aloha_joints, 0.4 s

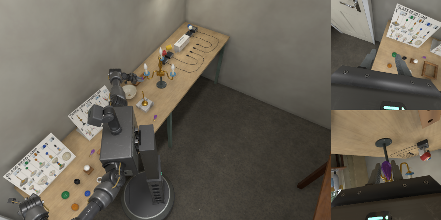R joints 48 80 -127 47 -65 4 -130, -49 -869 164, -79 -28 -55, 33 -94 1, 29. L joints 134 60 -122 119 -53 5 -59, 552 320 473, 52 -32 -79, -52 -86 0, 55. Torso joints 934. Base. Camera -222 700 1752, -2 -59 -80, -100 7 -4
[2.347, 1.040, -2.123, 2.073, -0.920, 0.086, -1.028, 0.50, 0.839, 1.395, -2.217, 0.824, -1.135, 0.064, -2.263, 0.26, 0.934, 0.000, 0.000, 0.000]

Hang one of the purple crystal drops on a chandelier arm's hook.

[2.347, 1.041, -2.123, 2.073, -0.920, 0.086, -1.029, 0.50, 0.865, 1.410, -2.204, 0.867, -1.160, 0.028, -2.249, 0.22, 0.934, 0.000, 0.000, 0.000]
